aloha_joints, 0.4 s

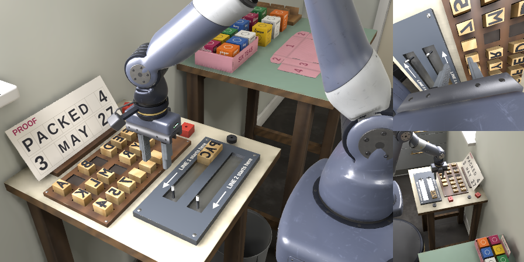R joints -15 36 96 0 49 -74, 462 109 58, -1 -1 -100, 100 -1 -1, 44. Torso joints 459. Base. Camera 37 655 607, 42 -71 -57, -86 -50 -1
[-0.267, 0.620, 1.679, -0.006, 0.851, -1.293, 0.40, 0.459, 0.000, 0.000, 0.000]

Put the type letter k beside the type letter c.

[-0.391, 0.771, 1.400, 0.000, 0.976, -1.173, 0.40, 0.459, 0.000, 0.000, 0.000]
